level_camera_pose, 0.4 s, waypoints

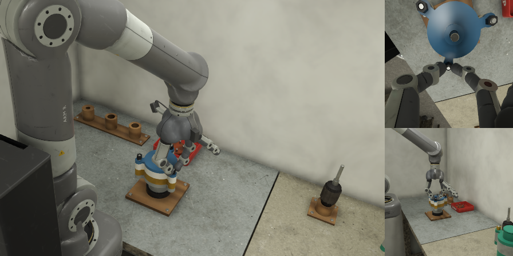R 32 702 806, 0 100 0, 74 0 67, 8, tips 0 -17 176, 30 126 155, 0 14 179, -30 126 156. Camera 853, 7 58 81, 99 -11 0
R508675452500600500574500567008t500500500i500500500m500500500r500500500

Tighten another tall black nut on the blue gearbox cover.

R508675452500600500600500494000t500504500i500499501m500497498
